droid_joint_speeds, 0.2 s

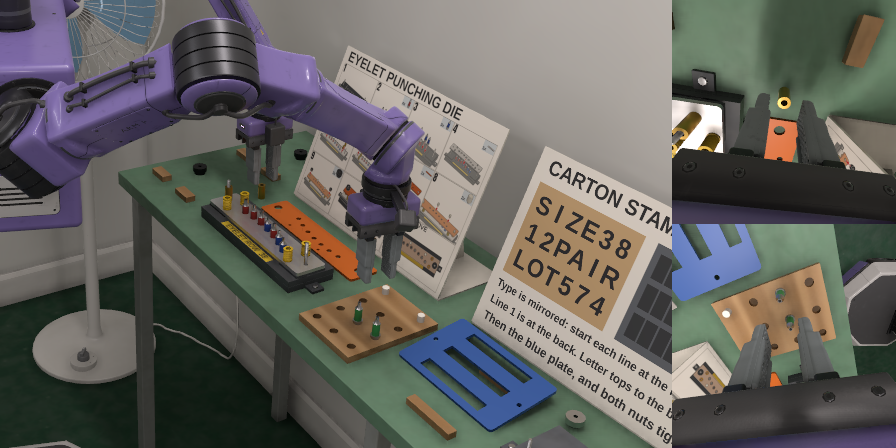R joints 133 32 27 94 -31 -68 -52, 540 -261 128, 0 0 -100, -98 -18 0, 30. L joints 135 14 14 108 -26 -40 -29, 475 214 51, 0 0 -100, 94 33 0, 30. Torso joints 708. Base. Camera 80 -1436 902, 28 83 -49, 96 -27 8

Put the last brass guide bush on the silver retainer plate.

[0.00, 0.00, 0.00, 0.00, 0.00, 0.00, 0.00, 0.68, -0.08, -0.02, -0.02, -0.02, -0.04, 0.08, -0.01, 0.68, 0.000, 0.000, 0.000, 0.00]
